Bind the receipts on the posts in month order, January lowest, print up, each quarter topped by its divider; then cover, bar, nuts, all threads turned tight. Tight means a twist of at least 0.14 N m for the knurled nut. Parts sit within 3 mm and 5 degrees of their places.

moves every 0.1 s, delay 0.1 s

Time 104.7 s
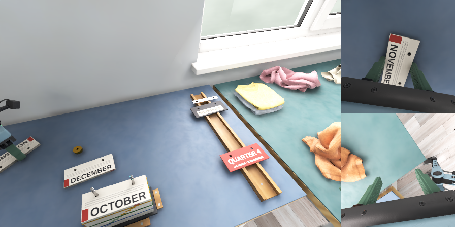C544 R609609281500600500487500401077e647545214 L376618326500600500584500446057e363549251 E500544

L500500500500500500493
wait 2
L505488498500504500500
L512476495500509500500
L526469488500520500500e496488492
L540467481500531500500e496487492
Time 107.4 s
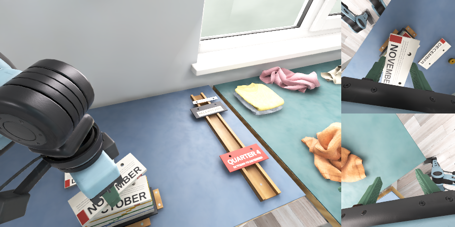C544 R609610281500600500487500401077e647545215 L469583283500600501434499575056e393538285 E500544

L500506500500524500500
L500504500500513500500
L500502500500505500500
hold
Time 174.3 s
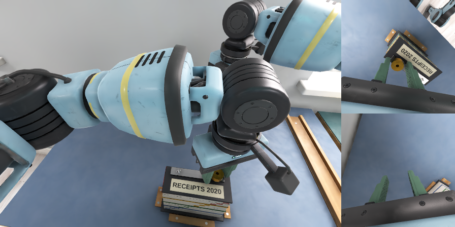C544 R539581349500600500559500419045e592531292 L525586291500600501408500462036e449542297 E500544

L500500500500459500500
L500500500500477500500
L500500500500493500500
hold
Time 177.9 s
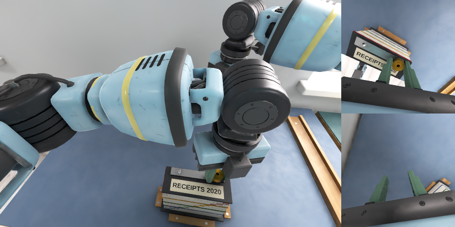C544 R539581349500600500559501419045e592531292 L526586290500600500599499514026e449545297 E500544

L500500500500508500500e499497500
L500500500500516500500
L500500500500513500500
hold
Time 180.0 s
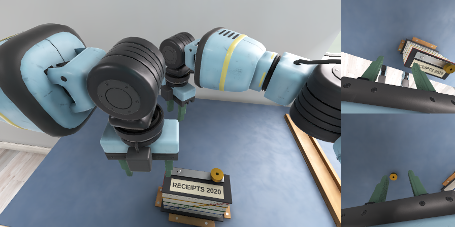C544 R502600349500600500559500420045e563540298 L487580290501600500600499498066e414537294 E500544

R479527499 L432500499e436504465
R492513500 L437500499e442502461
L446500499
L463500500
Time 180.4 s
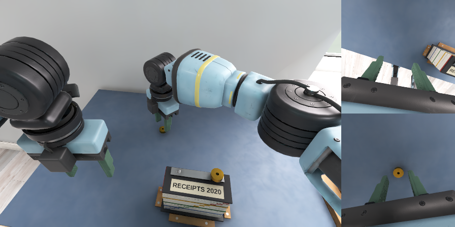C544 R494610349500600500559500419045e551547297 L458580290501600500600499498066e386539279 E500544

L481500500
L493500500
hold
hold
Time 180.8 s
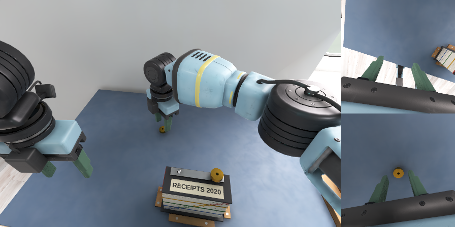C544 R494610349500600501559500420045e551547297 L450580290501600500600499498066e376541271 E500544

R499508500499500500500
R499515499
R499518499
R500517500
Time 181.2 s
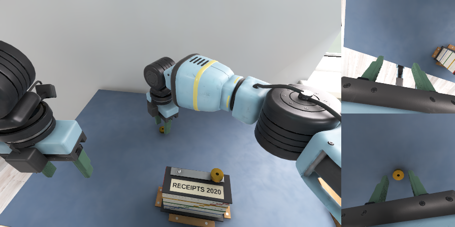C544 R494614349500600500559500420045e550549297 L451580290501600500600499498066e377540271 E500544

R500512500
R500507500
R500503500
R500503500500500500475
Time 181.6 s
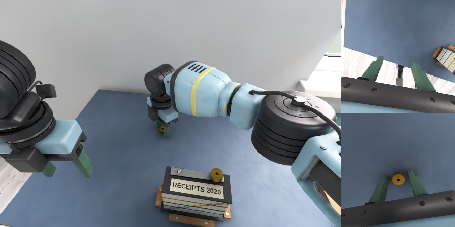C544 R494618349500600500559500420045e549552296 L451580290501600500600499498066e377540271 E500544

hold
hold
hold
hold
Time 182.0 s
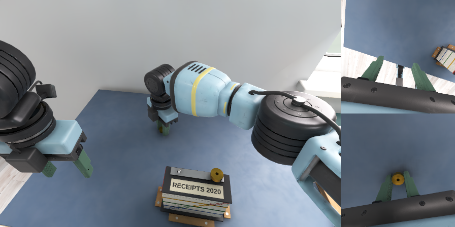C544 R494618349500600500559500420026e549552296 L451580290501600500600499498066e377541271 E500544

hold
R500503500499500500493
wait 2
R501490498500496501500e508491502
R503477493500490501500e515483505
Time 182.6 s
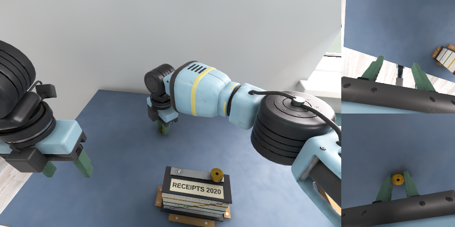C544 R494618349500600499560499420026e549552296 L451580290501600500600499498066e377540271 E500544

R508468484500478500500e527479504
R512467474501466500500e535480504
R514466469501458501500e538479502
R516469465500453500500e537481499
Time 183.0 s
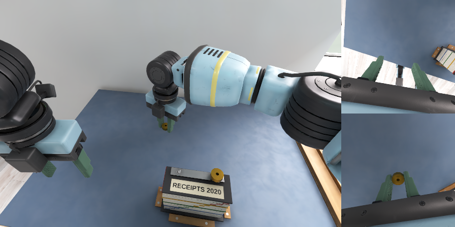C544 R498604340500600500586500450026e560544298 L451580290501600500600499498066e377540271 E500544

R517470464500451500500e535484497
R517470465500451500500e530484496
R517471465500452500500e529484494
R517473464501451500500
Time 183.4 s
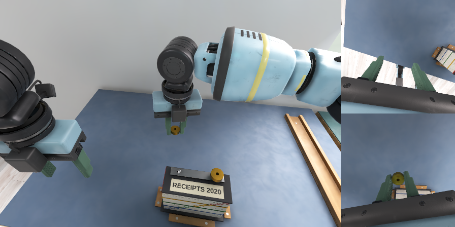C544 R505591325500600500598500521026e576536297 L451580290501600500600499498066e377540271 E500544

R517479464501451500500
R516485465500451499500
R515492467500454499500e519496494
R514497471500460499500
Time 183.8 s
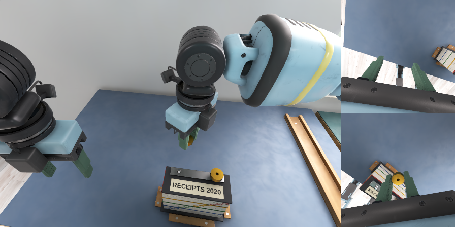C544 R512583309500600501558499581026e587533294 L451580290501600500600499498066e377540271 E500544

R509499481500474500500
R505500490499486500500
R502500496499494500500
R500500499
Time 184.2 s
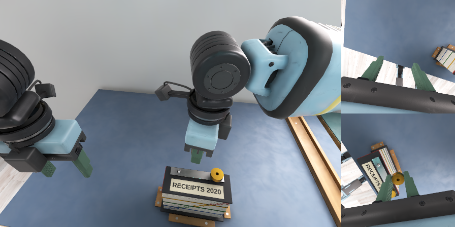C544 R516583302500600500526500596026e593532292 L451579290501600500600499498066e377540271 E500544

hold
hold
R496501497
R491501493
R482502487501500499500
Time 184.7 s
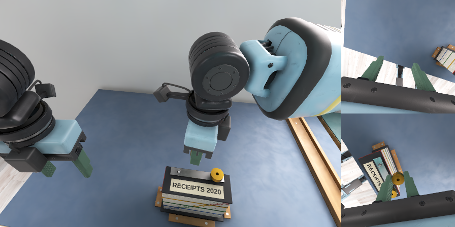C544 R515583301500600500526500596026e592533292 L451579290501600500600499498066e377540271 E500544

R476504482
R480505485
R487504491
R494502496
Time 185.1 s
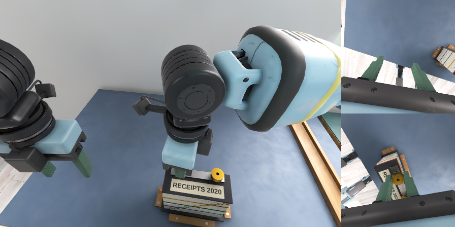C544 R507585294501600501526498596026e584533295 L451580290501600500600499498066e377540271 E500544

R499500499
hold
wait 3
R501501500
R501503500e502497499
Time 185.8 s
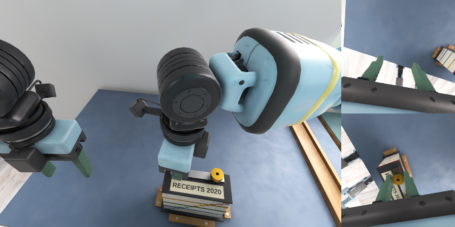C544 R506585294501600501526499596026e582533295 L451579290501600500600499498066e377540271 E500544

R500504500e501500500
R500504500e501500500
R500505500e500504501
R500500500 L500500500e500500500
